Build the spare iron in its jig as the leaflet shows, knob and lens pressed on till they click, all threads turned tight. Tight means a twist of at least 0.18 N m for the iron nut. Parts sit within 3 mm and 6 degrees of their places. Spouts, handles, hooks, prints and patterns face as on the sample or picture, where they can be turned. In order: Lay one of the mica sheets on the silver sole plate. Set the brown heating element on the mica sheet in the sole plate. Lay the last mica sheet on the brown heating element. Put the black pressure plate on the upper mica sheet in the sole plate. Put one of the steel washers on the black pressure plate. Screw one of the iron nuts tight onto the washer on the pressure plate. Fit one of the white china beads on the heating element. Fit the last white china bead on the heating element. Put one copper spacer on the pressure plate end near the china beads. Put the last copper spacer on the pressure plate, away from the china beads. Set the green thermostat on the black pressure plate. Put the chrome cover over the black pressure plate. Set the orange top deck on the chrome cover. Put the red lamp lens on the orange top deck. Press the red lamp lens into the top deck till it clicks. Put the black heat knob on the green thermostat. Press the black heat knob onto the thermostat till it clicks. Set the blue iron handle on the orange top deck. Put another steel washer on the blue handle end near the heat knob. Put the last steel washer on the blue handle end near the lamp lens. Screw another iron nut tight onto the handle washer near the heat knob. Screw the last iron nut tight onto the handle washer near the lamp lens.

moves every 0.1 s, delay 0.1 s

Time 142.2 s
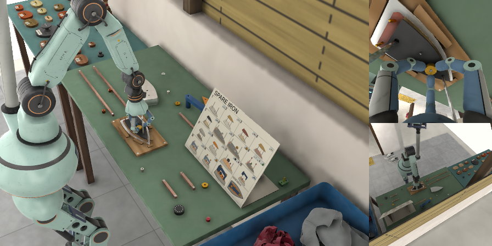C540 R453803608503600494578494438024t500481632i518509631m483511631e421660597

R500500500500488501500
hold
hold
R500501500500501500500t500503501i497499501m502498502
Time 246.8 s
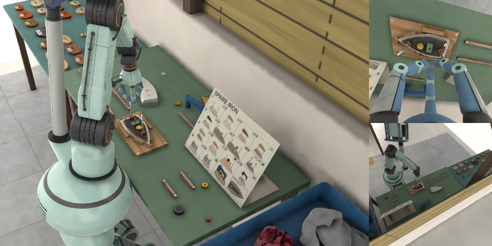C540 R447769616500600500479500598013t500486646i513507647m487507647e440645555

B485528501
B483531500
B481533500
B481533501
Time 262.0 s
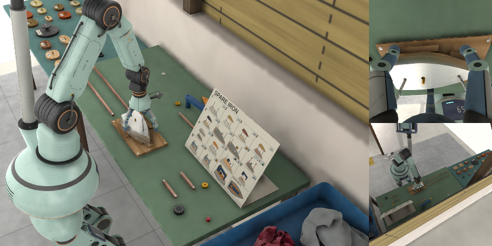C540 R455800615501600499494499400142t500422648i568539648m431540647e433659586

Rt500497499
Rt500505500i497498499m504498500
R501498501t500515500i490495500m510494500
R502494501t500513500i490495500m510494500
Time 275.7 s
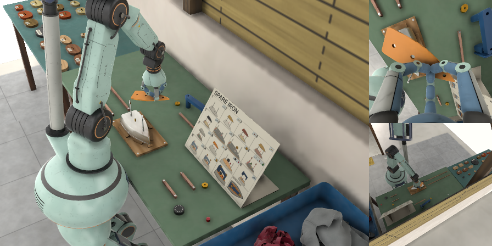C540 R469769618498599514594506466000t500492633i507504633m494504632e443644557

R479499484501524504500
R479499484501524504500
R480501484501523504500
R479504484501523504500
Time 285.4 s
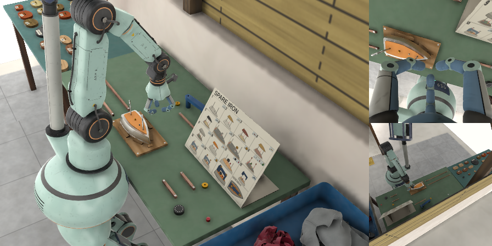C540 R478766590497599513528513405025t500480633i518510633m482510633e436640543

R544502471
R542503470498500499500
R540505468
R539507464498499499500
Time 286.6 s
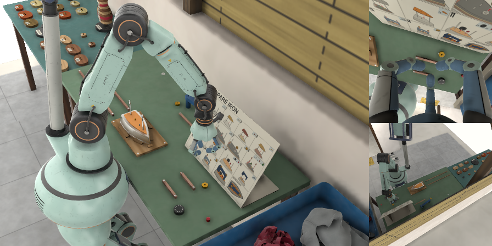C540 R519777541498600506528507404025t500480633i518510633m482510633e463648541

R509523453498499499500
R506523453497499500500
R505523453
R503524453498500499500
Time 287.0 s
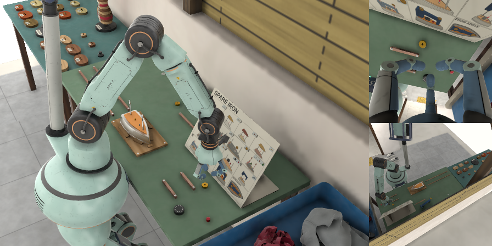C540 R522787520498600504529504404025t500480633i518510633m482510633e473654533

R501524454498500499500
R500523456498500499500
R499520461498500499500
R499516469498500500500
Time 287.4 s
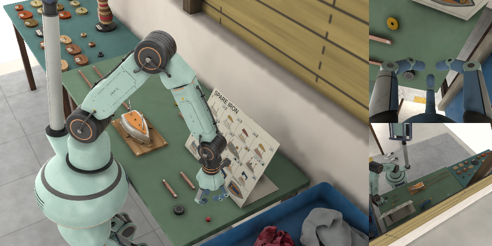C540 R523797501499600502529502404025t500480633i518510633m482510633e481660522

R498512478
R499506489
hold
R500500500
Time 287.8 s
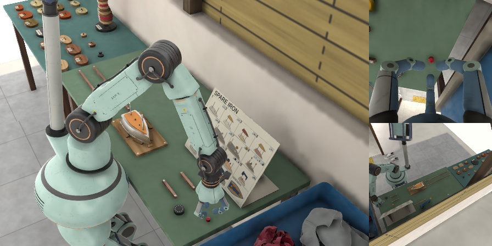C540 R522801493499600501529501404025t500480633i518510633m482510633e484664516

hold
R500501500
R500505500
R500509500
R500514500
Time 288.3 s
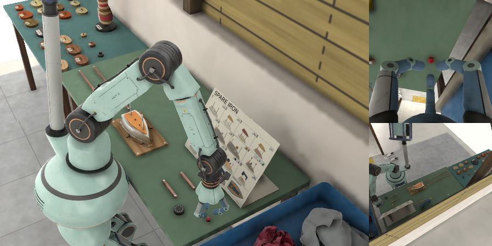C540 R522802493499600501529501404025t500480633i518510633m482510633e485665516

R500517500
R500516500
R500514500
R500512500
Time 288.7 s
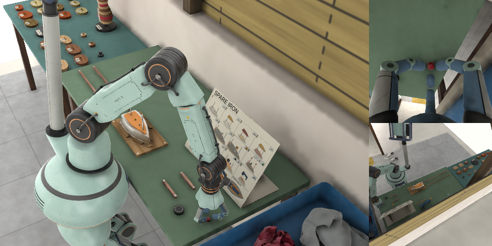C540 R522809493499600501529501404025t500480633i518510633m482510633e489669514

R500509500
R500505500
hold
hold
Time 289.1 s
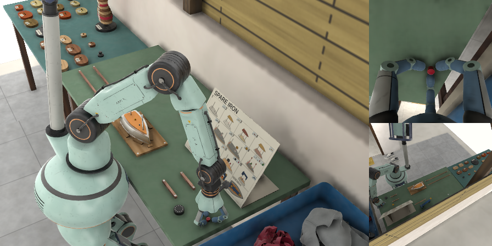C540 R522812493499600501529501404025t500480633i518510633m482510633e491672513

Rt500505500i495498500m504497500
hold
Rt500505500i495497500m504498500
Rt500504500i496497500m505498500
Rt500504500i496497500m505498500
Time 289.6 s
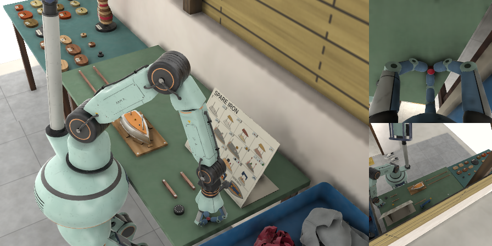C540 R522812493499600501529501404015t500485633i513508633m486508633e491672513

Rt500504500i495497500m505497500
Rt500500499i498499499m501499499
Rt500502497i496498496m504498496
R500500500i495497495m505497495
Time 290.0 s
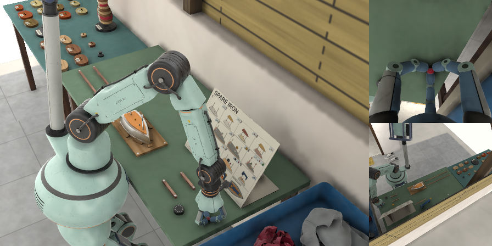C540 R522812493499600501529501404012t500486633i512506634m488507634e491672513

R500496500
R500490501i496498497m504498497
R499481504m504498498
R497473510
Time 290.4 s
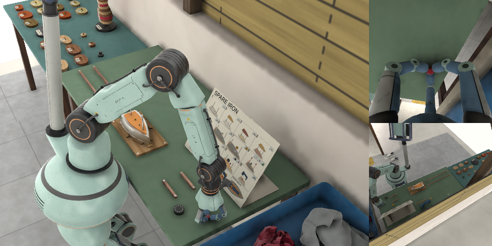C540 R522809493499600501529501404010t500486632i511506632m488506632e490670514

R494471524500498500500
R491471537
R490473544500498500500
R489475545500497500500
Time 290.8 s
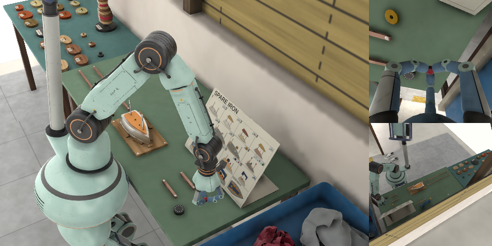C540 R519797505500600500531500405011t500487632i511506632m488507632e481661522

R489476546500497500500
R488477546500498501500
R487478547501497501500
R486479547501497500500
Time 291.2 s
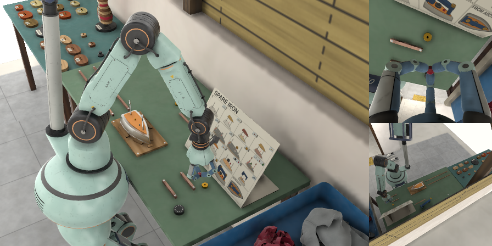C540 R514786525500600499535500406011t500487632i511506632m488507632e470652534

R484480546501498500500
R481482546501497500500
R478485546501497501500
R476487544501497501500
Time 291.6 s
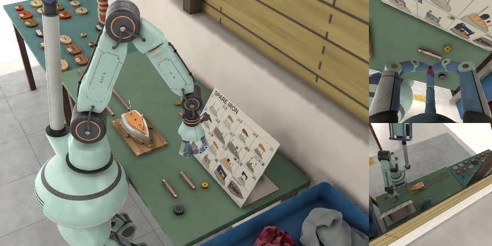C540 R506778545500600500539500408011t500487632i511506632m488507632e457646542

R474488544
R471490543501498501500
R469493543501497500500
R468495541501497500500
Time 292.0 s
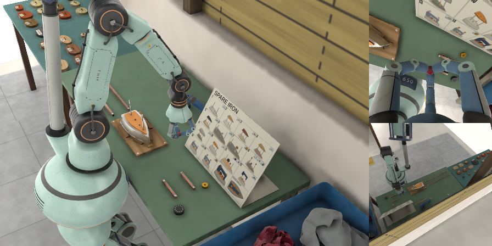C540 R495773564500600499542500409011t500487632i511506632m488507632e446642545

R466496540501497501500
R463498540501497501500
R462500539501498501500
R462500538501498501500
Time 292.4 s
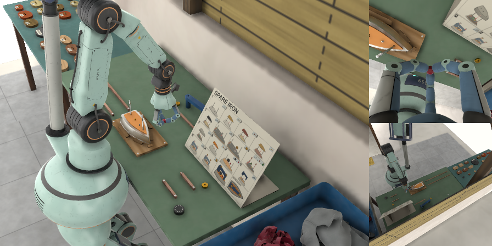C540 R479772581500600499546499411011t500487632i511506632m488507632e440641545

R462500537500497501500
R462501537500497501500
R463503537501498501500
R465508535501498501500
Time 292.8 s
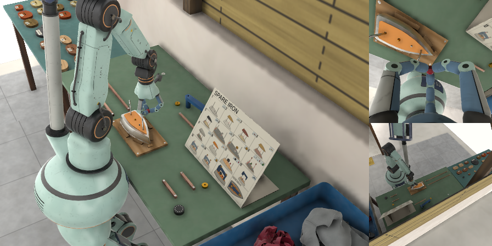C540 R463772597501600499550499413011t500487632i511506632m488507632e438641549

R475520525501498501500
R486533514
R495540506
R499538501
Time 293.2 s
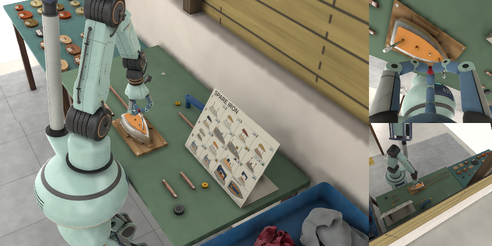C540 R454782606500600499551499414011t500487632i511506632m488507632e441645561

R500531500
R500522500
R500511500
hold
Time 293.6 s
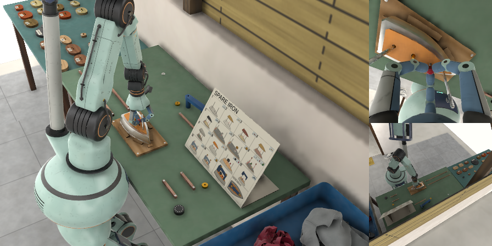C540 R454794606500600499551500414011t500487632i511506632m488507632e446651573

R500500500
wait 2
R500502500
R501505500i496498498m504497497
hold
